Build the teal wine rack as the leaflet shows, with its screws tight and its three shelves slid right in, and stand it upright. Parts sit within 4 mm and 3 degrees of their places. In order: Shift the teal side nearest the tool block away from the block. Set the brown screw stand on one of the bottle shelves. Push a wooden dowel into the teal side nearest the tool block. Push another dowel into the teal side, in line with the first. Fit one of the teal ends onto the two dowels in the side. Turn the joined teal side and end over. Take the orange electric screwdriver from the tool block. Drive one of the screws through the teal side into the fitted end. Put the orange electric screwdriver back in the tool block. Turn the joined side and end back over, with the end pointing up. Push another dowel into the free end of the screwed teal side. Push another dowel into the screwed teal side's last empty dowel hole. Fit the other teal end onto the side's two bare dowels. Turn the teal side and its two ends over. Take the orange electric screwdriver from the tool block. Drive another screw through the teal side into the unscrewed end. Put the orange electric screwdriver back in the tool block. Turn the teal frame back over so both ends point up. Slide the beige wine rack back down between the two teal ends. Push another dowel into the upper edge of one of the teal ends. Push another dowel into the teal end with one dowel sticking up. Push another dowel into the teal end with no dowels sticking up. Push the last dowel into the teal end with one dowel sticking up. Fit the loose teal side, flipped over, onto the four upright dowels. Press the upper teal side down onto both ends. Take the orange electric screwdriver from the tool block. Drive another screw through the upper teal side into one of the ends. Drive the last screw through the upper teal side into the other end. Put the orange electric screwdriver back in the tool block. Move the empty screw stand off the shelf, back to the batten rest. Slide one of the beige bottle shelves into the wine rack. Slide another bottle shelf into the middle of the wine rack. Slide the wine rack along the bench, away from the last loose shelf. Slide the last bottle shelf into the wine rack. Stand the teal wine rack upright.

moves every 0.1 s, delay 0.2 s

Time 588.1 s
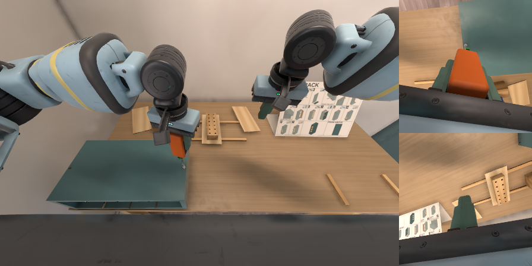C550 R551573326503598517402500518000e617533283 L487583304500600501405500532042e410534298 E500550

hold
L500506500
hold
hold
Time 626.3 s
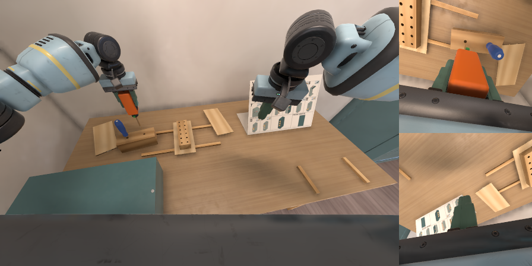C550 R551573326503598517402500518000e617533283 L429591361499600500402499479042e396542292 E500550

L500509499
L500515499
L500517499
L501517499
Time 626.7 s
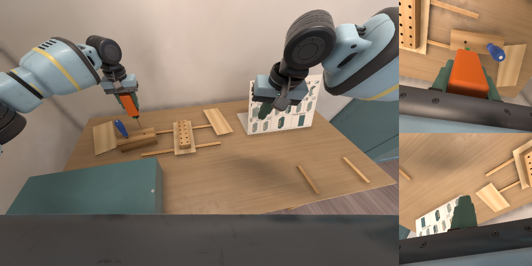C550 R551573326503598517402500518000e617533283 L428595361499600500402499478042e396544292 E500550

L501513499
L501511499e499502499
L500508500
L500505500
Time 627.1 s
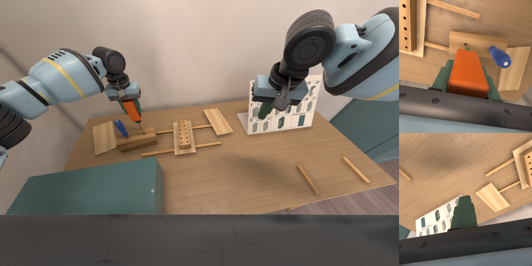C550 R551573325503598517402500518000e617533283 L429602361499600500402499479042e395547291 E500550

hold
L500500500
hold
hold
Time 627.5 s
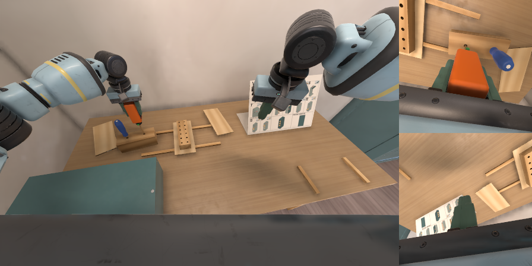C550 R551573325503598517402500518000e617533283 L429603361499600500402499478042e395547291 E500550

hold
L501501500
L500504500
L500510500
L500513500
L500516500
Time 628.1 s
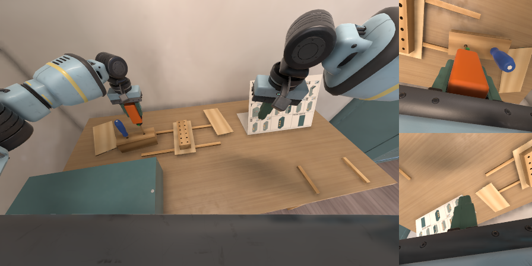C550 R551573325503598517402500518000e617533283 L429606361499600500402499478042e396548291 E500550

L499516500
L499516500501500500500
L500514500
L500511500
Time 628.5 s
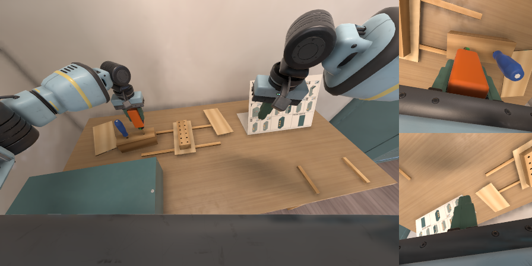C550 R551573325503598517402500518000e617533283 L429613361499600500402499479042e396552291 E500550

L500506501
L500503501
hold
hold
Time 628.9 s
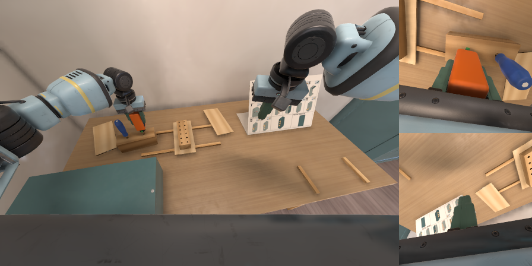C550 R551573325503598517402500518000e617533283 L429616361499600499402499479042e396554291 E500550

L500500500501500500522
hold
hold
hold
hold
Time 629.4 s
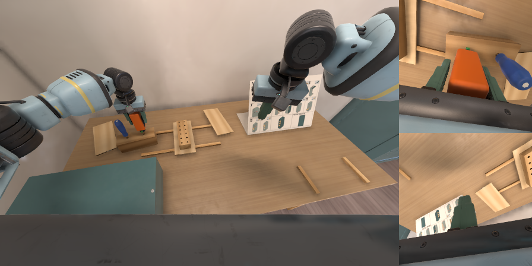C550 R551573325503598517402500518000e617533283 L429616361499600500402499479061e396554291 E500550

hold
L500496500
L500489500
L500477500
L500465500e499481501
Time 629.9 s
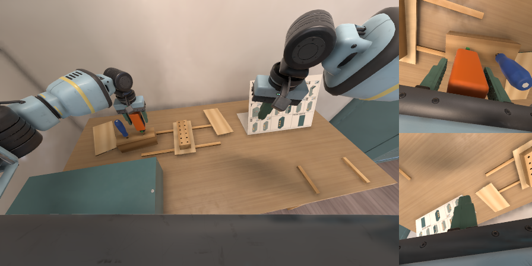C550 R551573325503598517402500518000e617533283 L429615361499600500402499479064e396553291 E500550

L501456500e499476501
L501453500
L501462499
L500471500
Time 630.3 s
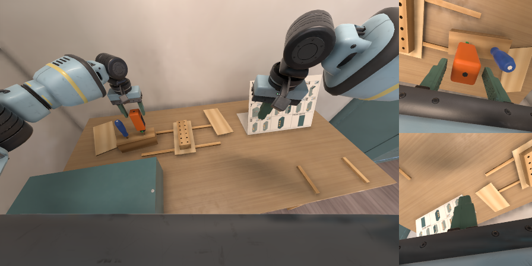C550 R551573326503598517402500518000e617533283 L429600361499600501402499479064e395545292 E500550

L500485500
hold
hold
L500500500
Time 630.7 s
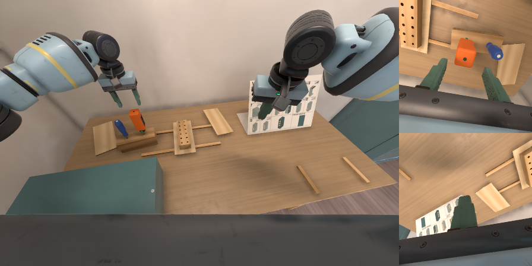C550 R551573326503598517402500518000e617533283 L429589361499600500402499479064e395541292 E500550

hold
B500500504
B503500516
B506501533
B509502549
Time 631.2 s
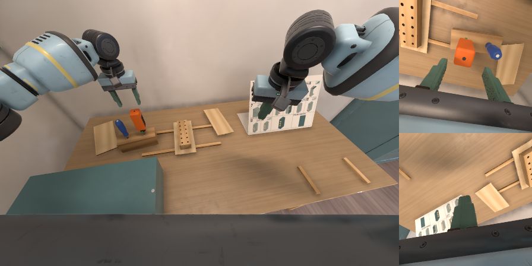C550 R551573326503598517402500518000e617533283 L429589361499600500402499479064e395541292 E500550

B511502560
B512502566
B512502567
B512502563
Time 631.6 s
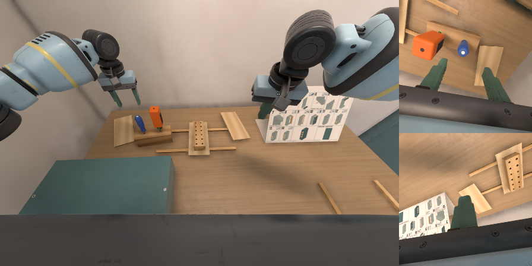C550 R551573326503599517402500518000e617533283 L429589361499600500402499479064e395541291 E500550

B510502554
B507501541
B504501524
hold
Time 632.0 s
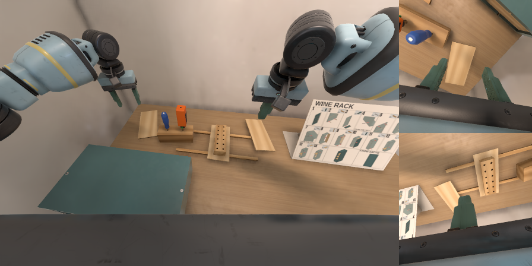C550 R551573325503599517402500518000e617533282 L429590361499600500402499479064e396541291 E500550

hold
hold
hold
hold
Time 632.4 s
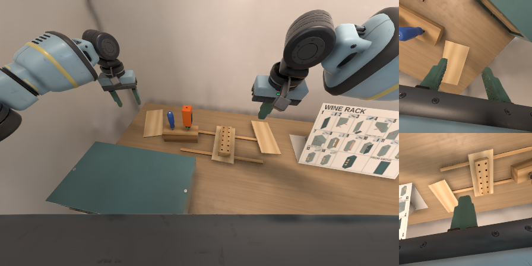C550 R551573326503598517402500518000e617533283 L429589361499600500402499479064e395541292 E500550

R500500500500500500517
hold
hold
hold
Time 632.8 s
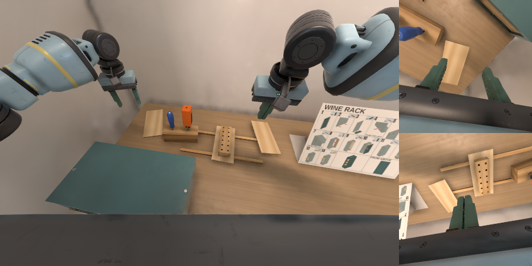C550 R551573326503598517402500518008e617533283 L429589361499600500402499479064e395541292 E500550

R500500500500500500521
hold
hold
hold
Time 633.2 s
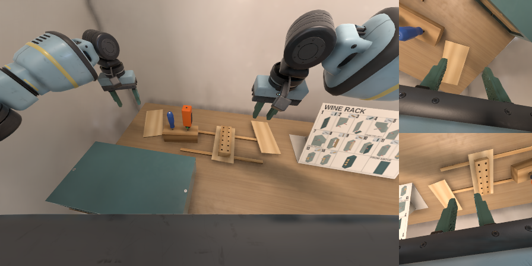C550 R551573326503598517402500518038e617533283 L429589361499600500402499479064e395541292 E500550

R500500500500500500520
hold
hold
hold
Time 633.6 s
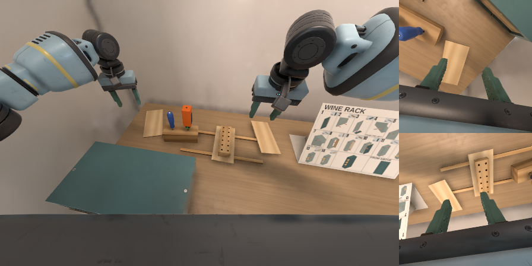C550 R551573326503598517402500518058e617533283 L429589361499600500402499479064e395541292 E500550

R500500500500500500521
hold
hold
hold
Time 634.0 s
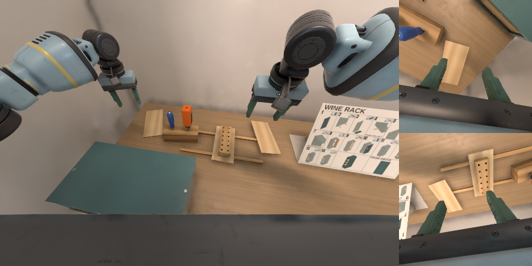C550 R551573326503598517402500518079e617533283 L429589361499600500402499479064e395541292 E500550

R500500500500500500511
R499502501
R498505503
R496515507499500500500
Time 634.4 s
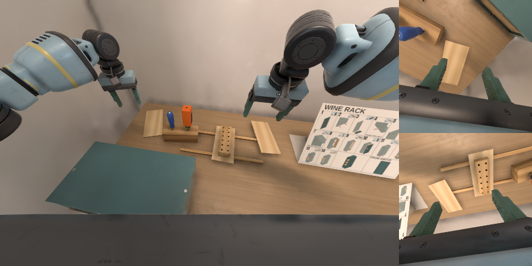C550 R551573326503598517402500518090e617533283 L429589361499600500402499479064e395541292 E500550

R494525513498500500500
R491535518497500501500
R489541521496500501500
R489544522496500501500
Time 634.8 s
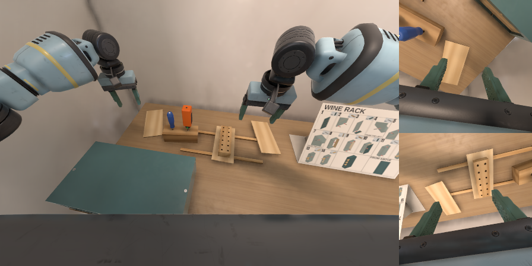C550 R549581330503599515402500518090e615536285 L429589361499600500402499479064e395541292 E500550

R489544523497501501500e481518513
R489544523497501501500
R488543522497500500500
R488543522497500500500
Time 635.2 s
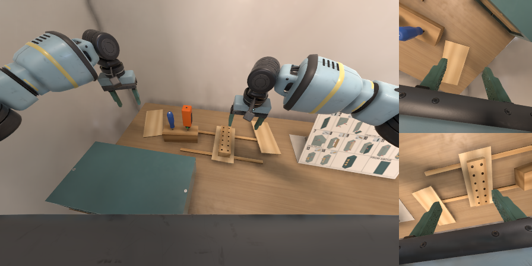C550 R544602341501600508402500519090e606546292 L429589361499600500402499479064e395541291 E500550

R488544523497500501500
R489543522497500501500
R490540521497500501500e470518508
R492531516
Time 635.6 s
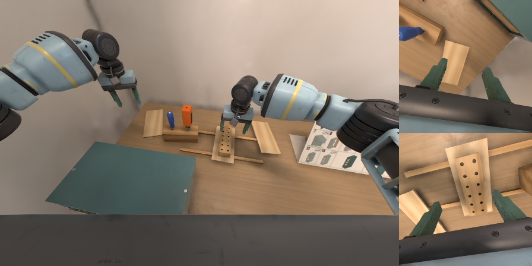C550 R539620350501600502402500519090e594556296 L429589361499600500402499479064e395541291 E500550

R494520511499500500500
R497510505
R499503502
hold
